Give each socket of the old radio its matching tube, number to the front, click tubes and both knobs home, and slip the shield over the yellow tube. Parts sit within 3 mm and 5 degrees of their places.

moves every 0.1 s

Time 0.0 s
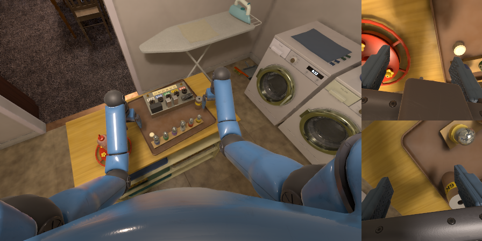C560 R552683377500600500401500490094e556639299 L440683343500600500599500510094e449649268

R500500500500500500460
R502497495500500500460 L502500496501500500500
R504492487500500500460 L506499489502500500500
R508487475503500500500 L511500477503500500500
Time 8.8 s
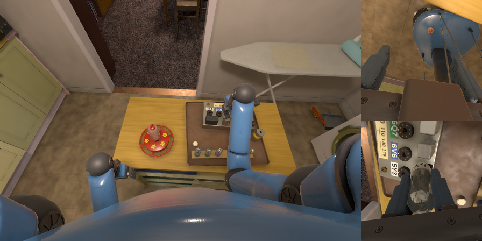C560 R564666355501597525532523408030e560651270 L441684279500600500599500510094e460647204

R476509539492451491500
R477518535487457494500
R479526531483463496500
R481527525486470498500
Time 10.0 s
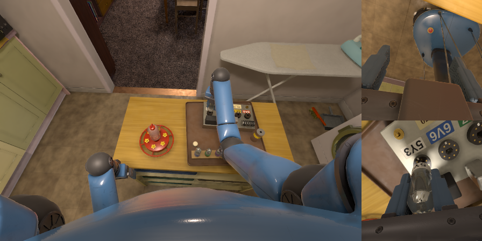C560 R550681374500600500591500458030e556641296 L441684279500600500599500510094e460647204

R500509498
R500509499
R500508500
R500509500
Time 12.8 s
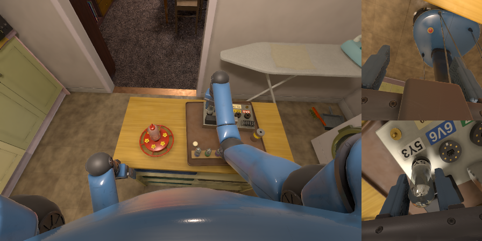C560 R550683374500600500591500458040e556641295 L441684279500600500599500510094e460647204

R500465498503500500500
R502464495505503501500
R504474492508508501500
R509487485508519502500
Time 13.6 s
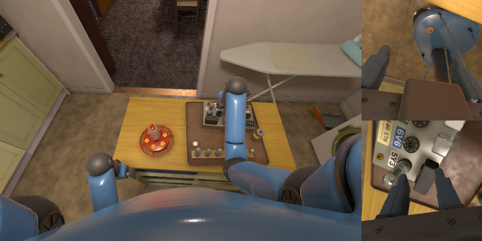C560 R561670359500598519537518409040e559649279 L441684279500600500599500510094e460647204

R525500468504551508500
R524501468503551509500
R524501468502551509500
R524500469502550509500
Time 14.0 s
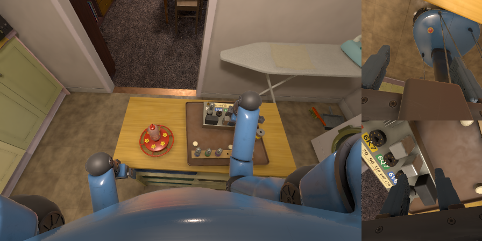C560 R572670344503597523459522412040e561653264 L441684279500600500599500510094e460647205

R524500470503550509500
R524501470502550509500
R524501469502550510500
R525505470501551510500
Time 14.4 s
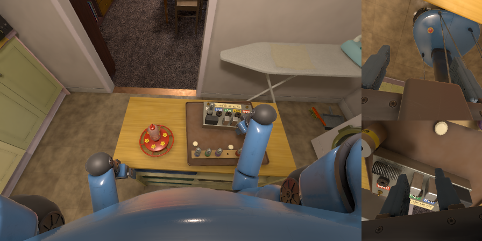C560 R583670331506597523406514468040e560654252 L441684279500600500599500510094e460647204

R525512471498551509500
R525520472495551509500
R525528473493550510500
R523533477491545509500
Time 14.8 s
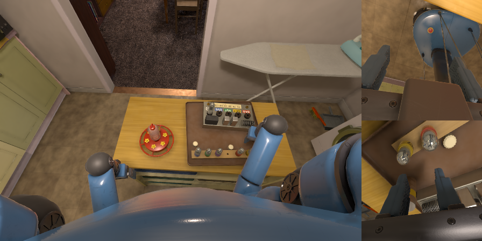C560 R594681318504599510409500542040e558654247 L441684279500600500599500510094e461647205

R519536482490536507500
R513534489492524505500
R506531495496512502500
R501525498499504500500
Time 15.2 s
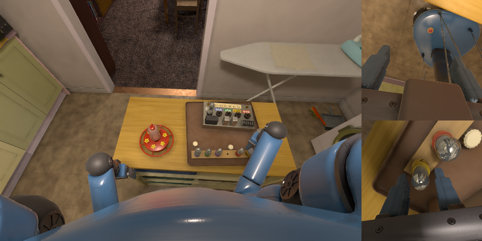C560 R599696314499600500427500568040e558654248 L441684279500600500599500510094e460647204

R500516499
R500508499
hold
R500501500
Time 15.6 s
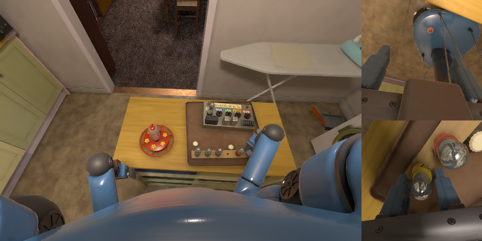C560 R599699314500600500427500568040e558654247 L441684279500600500599500510094e460647205

hold
hold
R500499500500500500460
hold
hold
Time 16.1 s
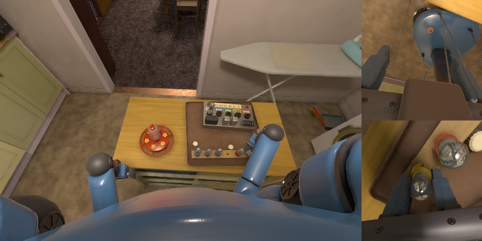C560 R599699314500600500427500568027e558654247 L441684279500600500599500510094e460647204

hold
hold
hold
R500497500
R500491500
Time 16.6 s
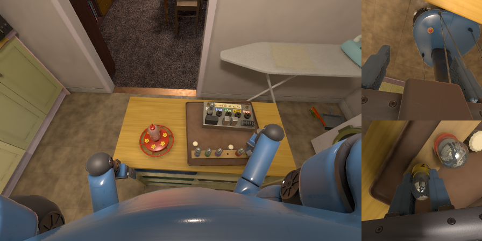C560 R599699314500600500427500568025e558654247 L441684279500600500599500510094e460647204

R499480504501503499500
R498467510503508498500
R496459522507518498500
R494456536512530498500
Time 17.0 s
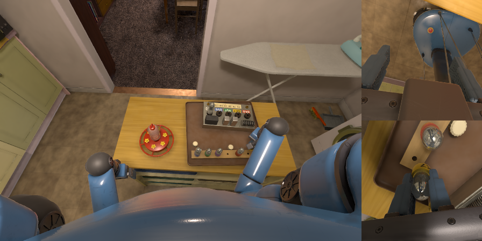C560 R598685319503600506438497578025e560654250 L441684279500600500599500510094e460647205

R492461547513539500500
R492472556510544504500
R493483561506546507500
R494493563502547509500
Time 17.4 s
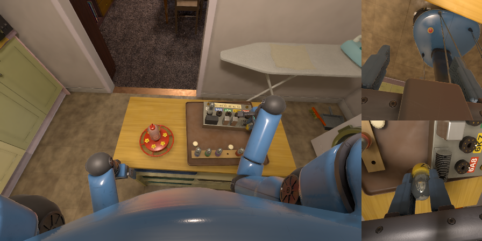C560 R595672343507598516498484599025e566652267 L441684279500600500599500510094e460647205

R495503559496544509500
R497511552490537508500
R497516543489530507500
R498517528493520504500
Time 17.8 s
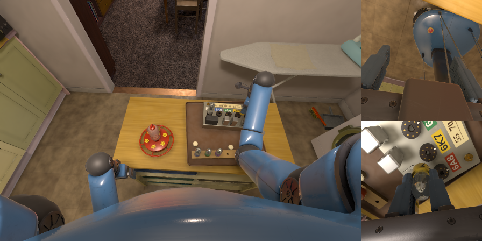C560 R593676366501600502554498584025e571642292 L441684279500600500599500510094e460647204

R499516514498512501500
R500510504
hold
R500500499
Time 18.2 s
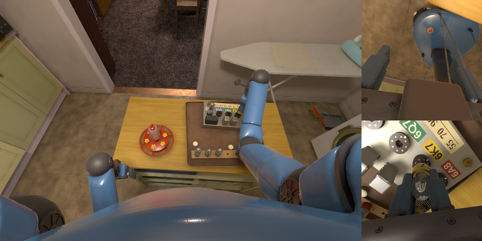C560 R592680370500600500563500578025e572640295 L441684279500600500599500510094e460647205

hold
R500502500
R500506500
R500509500
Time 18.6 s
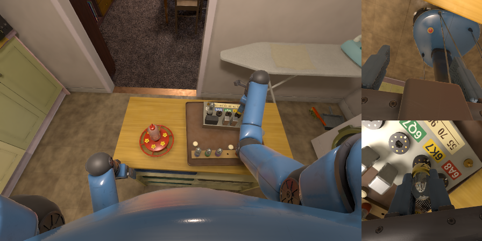C560 R592682370500600500563500578025e572640295 L441684279500600500599500510094e460647204

R500509499
R500508499
R500508500
R500509500
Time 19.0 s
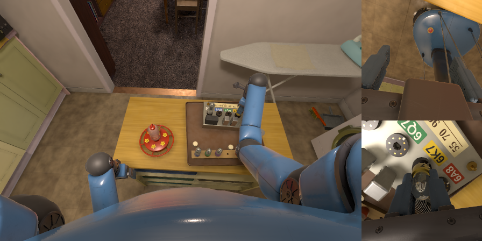C560 R592686370500600500563500578025e572641294 L441684279500600500599500510094e460647205

R500509500
R500509500
R500511500
R500515500500501500500
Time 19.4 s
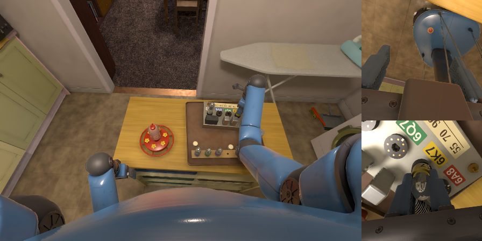C560 R593688371500600500563500578025e572641295 L442684280500600500599500510094e461647206

hold
hold
R500514500
R500510500
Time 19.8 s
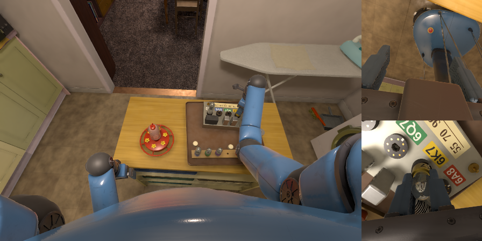C560 R593688371500600500563500578025e572641296 L442684280500600500599500510094e461647206

R500505500
R500502500
R500498500
hold
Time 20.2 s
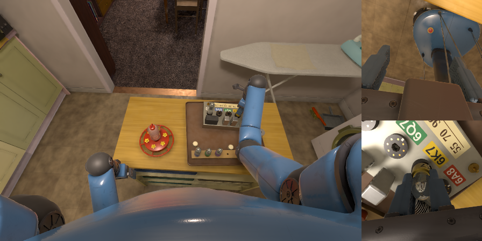C560 R592687370500600500563500578025e571641294 L441684279500600500599500510094e460647204

hold
hold
R500498500500500500511
hold
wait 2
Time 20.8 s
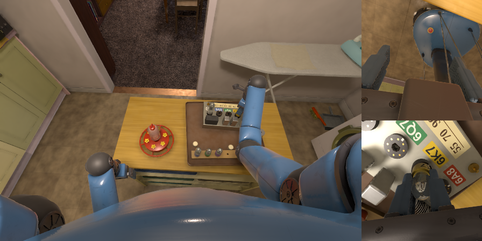C560 R592688370500600500563500578025e571641293 L441684279500600500599500510094e460647204

hold
hold
R500496500
R500489500
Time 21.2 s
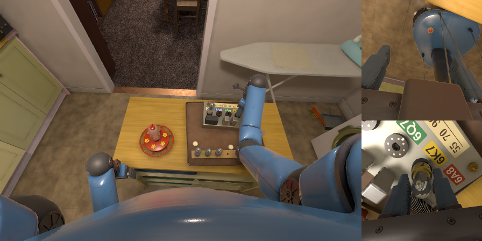C560 R592686370500600500563500578036e572641294 L441684279500600500599500510094e460647205

R500479499500499500500
R499471496500496500500
R498473490502487499500
R497484481506475497500
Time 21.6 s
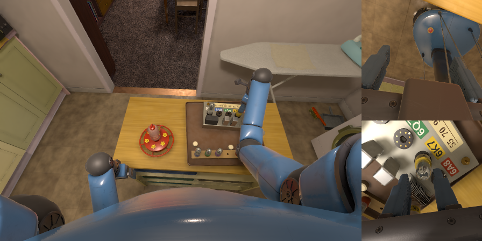C560 R592675368501600502555498584036e571641293 L441684279500600500599500510094e460647204

R496494472507464496500
R495499465506455494500
R495501463504450493505
R495501463502449492500
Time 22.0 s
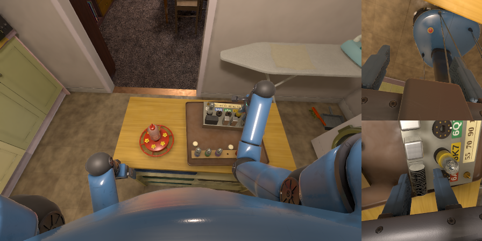C560 R590674354504599513492487599036e567649277 L441684279500600500599500510094e460647205

R495500464501449491500
R495501465500449491500
R495501465498449491500
R495500464498449490500
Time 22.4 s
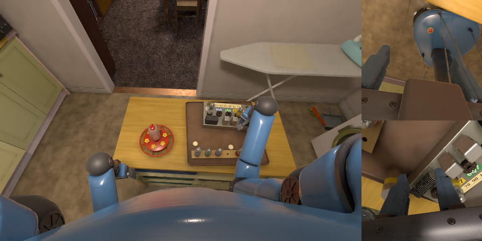C560 R588674338505598518423493564041e563653260 L441684279500600500599500510094e460647204

R495502465497449490500
R496505465495449491500
R496511467493450493500
R496520469490451495500
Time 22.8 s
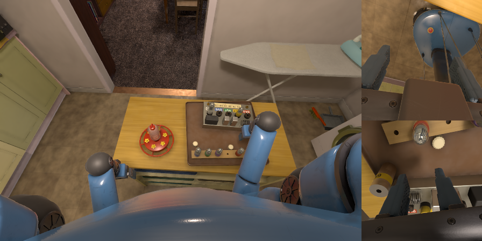C560 R586677322505599516401507491041e558654246 L441684279500600500599500510094e460647205

R497528475489458498500
R499533483488469502500
R500534490490480502500
R500532496495491501500
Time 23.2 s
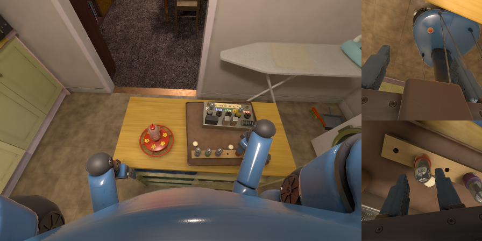C560 R585691314500600501417501444041e557654242 L441684279500600500599500510094e460647204

R500526499
R500517499
R499509499
hold
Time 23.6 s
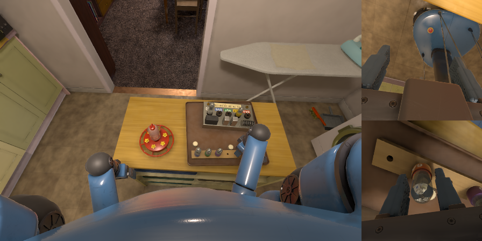C560 R585699313500600499418500442041e556654241 L441684279500600500599500510094e460647205

R500500501
hold
hold
R500499500500500500460
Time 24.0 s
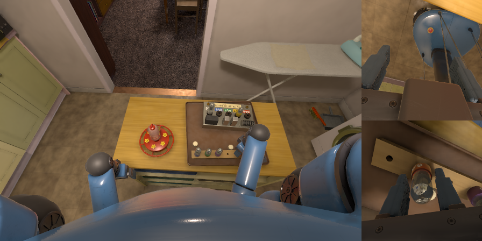C560 R585699314500600500418500442041e556654240 L441684279500600500599500510094e460647204

hold
hold
R500500500
hold
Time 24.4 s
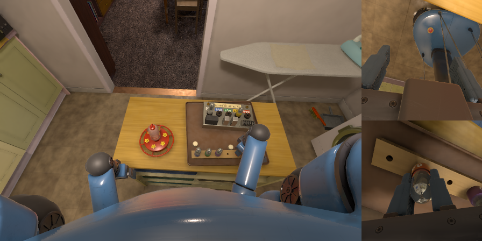C560 R585699314500600500418500442027e556654241 L441684279500600500599500510094e460647205

hold
R500497500
R500491500
R502480505501495500500
R505468512503488499500
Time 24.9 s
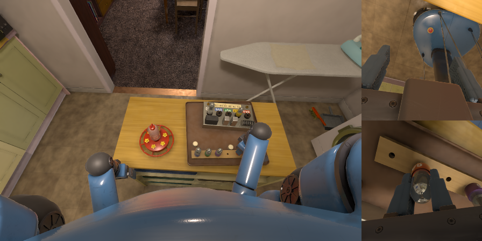C560 R585694315500600501420500440027e556654242 L441684279500600500599500510094e460647205

R510460524506478497500
R514457537509466493500
R518463546509457491500
R520474552505453491500
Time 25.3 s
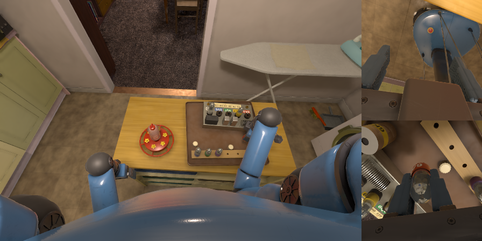C560 R591677330506599514459515410027e562654255 L441684279500600500599500510094e460647205

R521485555500452493500
R522493557495451494500
R522501554492454497500
R519508548489461500500
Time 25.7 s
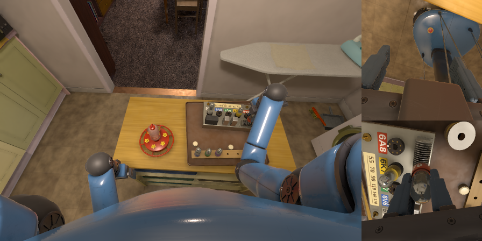C560 R601673354503599511531509405027e572647280 L441684279500600500599500510094e460647204

R516513541488467502500
R511515530493475501500
R507515518499483500500
R503510508500491500500
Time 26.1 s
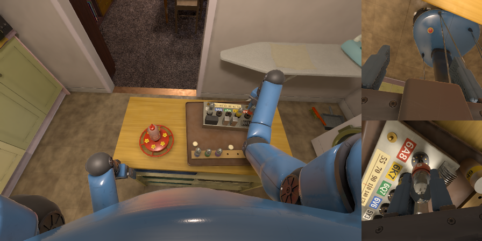C560 R606680368500600500565500424027e578638295 L441684279500600500599500510094e460647204

hold
hold
R500501499
R500502499
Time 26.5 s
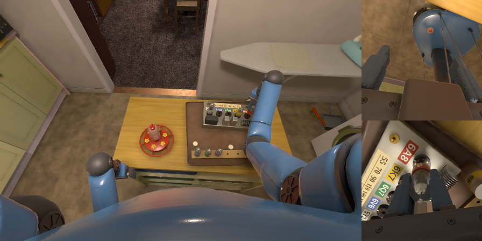C560 R606680369500600500567500426027e578638297 L441684279500600500599500510094e460647205

R500506499500499500500
R499510499501498500500
R499510499
R500508499
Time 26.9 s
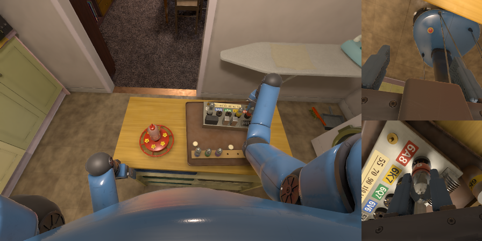C560 R606684369500600500568500427027e577639295 L441684279500600500599500510094e460647204

R500508500
R500509500
R500509500
R500508500
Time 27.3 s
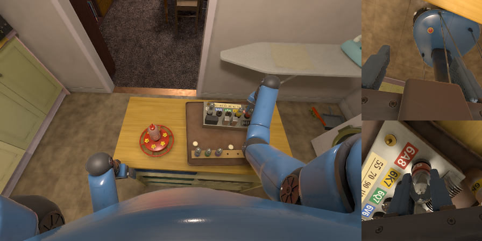C560 R606687369500600500568500427027e578639295 L442684279500600500599500510094e461647205

R500512500
R500516500
hold
hold
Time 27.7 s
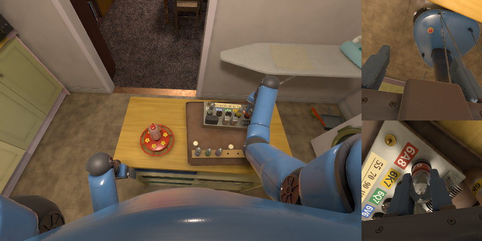C560 R607688370500600500568500427027e579639297 L442684280500600500599500510094e461647206

hold
R500511500
R500506500
R500502500
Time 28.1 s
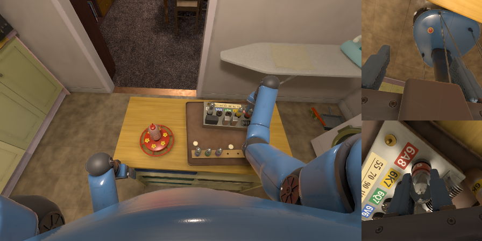C560 R607687369500600500568500427027e578639296 L442684279500600500599500510094e461647205

R500499500
hold
R500498500
hold
hold
R500498500500500500510
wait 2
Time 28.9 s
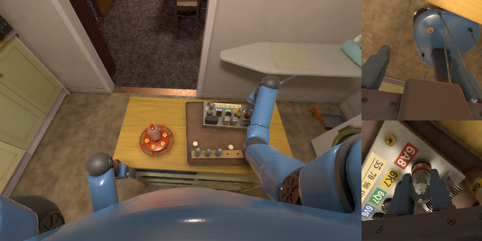C560 R606687369500600500568500427027e577639295 L441684279500600500599500510094e460647204

hold
hold
R500500499
R500497499
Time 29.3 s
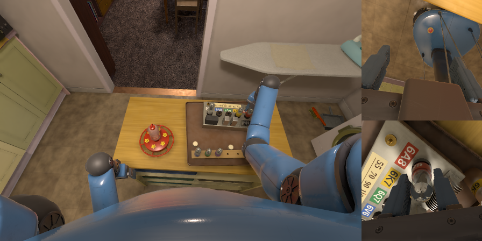C560 R606687369500600500568500427037e577639295 L441684279500600500599500510094e460647205

R500489500
R498479499500503501500
R495471496500508501500
R490473490502519500500
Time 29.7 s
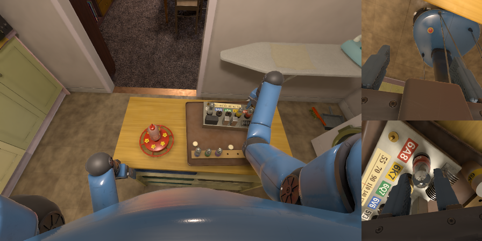C560 R605678368500600501564501423037e577639295 L441684279500600500599500510094e460647204

R482485483505532499500
R476495477507542499500
R473499474507548501500
R472500473507550504500
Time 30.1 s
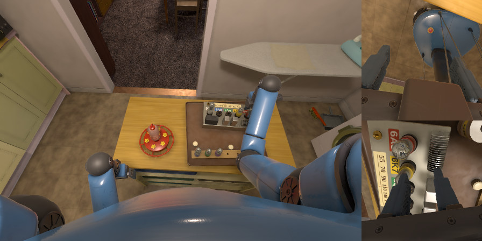C560 R596674359503599510509509401037e571646283 L441684279500600500599500510094e460647204

R472501474506551505500
R472501475505551507504
R472501475505551508500
R473500475504552509500
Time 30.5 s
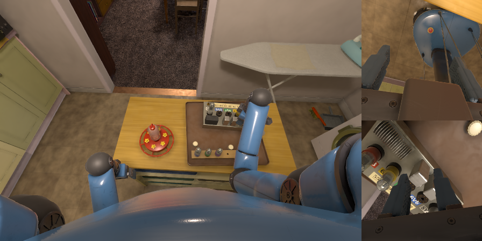C560 R583674347504599516435515425037e564652268 L441684279500600500599500510094e460647204

R473500475504551510500
R472501475503551510500
R473503475501551511500
R473505476500551511500
